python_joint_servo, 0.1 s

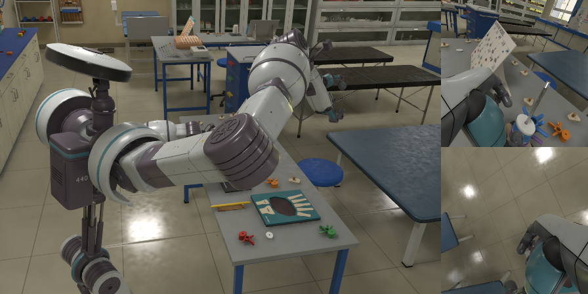R joints 23 118 14 117 -87 81 26, 541 -531 789, 94 -16 -30, -33 -34 -88, 33, tips 23 21 141, 24 95 140, 9 55 93. L joints 48 42 -49 93 23 -49 102, 832 213 205, 41 -57 -72, -79 -62 4, 31, tips 24 -23 135, 24 -94 137, 9 -54 93. Torso joints 562. Base. Camera -526 -1087 1210, 63 63 -46, 72 -69 3
right.servo_j([0.393, 2.052, 0.236, 2.042, -1.521, 1.409, 0.447])
right.gripper.move(0.033)
right.move_thumb(0.023, 0.021, 0.141)
right.move_index(0.024, 0.095, 0.140)
right.move_middle(0.009, 0.055, 0.093)
left.servo_j([0.845, 0.741, -0.851, 1.621, 0.410, -0.859, 1.775])
left.gripper.move(0.031)
left.move_thumb(0.024, -0.023, 0.135)
left.move_index(0.024, -0.094, 0.137)
left.move_middle(0.009, -0.054, 0.093)
torso.move(0.562)
base.move(0.000, 0.000, 0.000)

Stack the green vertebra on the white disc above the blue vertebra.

right.servo_j([0.363, 1.982, 0.265, 1.994, -1.449, 1.337, 0.460])
right.gripper.move(0.034)
right.move_thumb(0.023, 0.020, 0.141)
right.move_index(0.024, 0.094, 0.137)
right.move_middle(0.009, 0.054, 0.093)
left.servo_j([0.839, 0.758, -0.846, 1.638, 0.419, -0.860, 1.774])
